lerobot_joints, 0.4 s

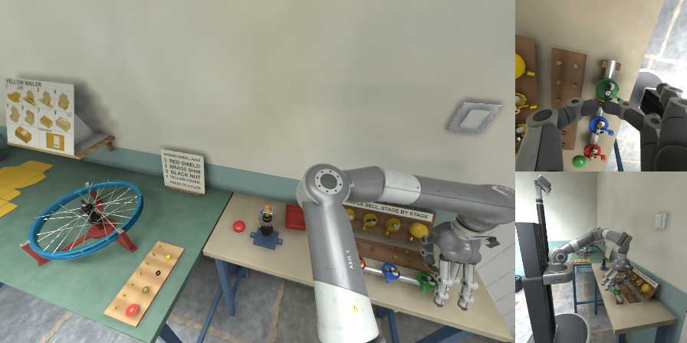R joints -24 65 -93 110 32 100 60, 453 -284 102, -5 -1 -100, -100 -8 5, 4, tips 0 -16 159, 30 101 173, 0 11 160, -30 101 173. Torso joints 654. Base. Camera 24 176 735, 76 17 -62, 22 -98 0
{"j1.pos": -24.1, "j2.pos": 65.2, "j3.pos": -92.6, "j4.pos": 110.0, "j5.pos": 32.1, "j6.pos": 100.4, "j7.pos": 59.6, "grip.pos": 3, "thumb_x.pos": 0.0, "thumb_y.pos": -15.9, "thumb_z.pos": 158.5, "index_x.pos": 30.3, "index_y.pos": 101.0, "index_z.pos": 173.0, "middle_x.pos": 0.0, "middle_y.pos": 11.3, "middle_z.pos": 160.5, "ring_x.pos": -30.3, "ring_y.pos": 101.2, "ring_z.pos": 172.9, "t1.pos": 653.6, "forward.pos": 0.0, "left.pos": 0.0, "turn_left.pos": 0.0}

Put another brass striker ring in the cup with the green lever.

{"j1.pos": -24.8, "j2.pos": 67.8, "j3.pos": -93.1, "j4.pos": 113.7, "j5.pos": 34.4, "j6.pos": 101.3, "j7.pos": 63.9, "grip.pos": 0, "thumb_x.pos": 0.0, "thumb_y.pos": -11.7, "thumb_z.pos": 156.4, "index_x.pos": 30.3, "index_y.pos": 101.3, "index_z.pos": 173.0, "middle_x.pos": 0.0, "middle_y.pos": 6.0, "middle_z.pos": 157.5, "ring_x.pos": -30.3, "ring_y.pos": 101.3, "ring_z.pos": 172.9, "t1.pos": 652.6, "forward.pos": 0.0, "left.pos": 0.0, "turn_left.pos": 0.0}
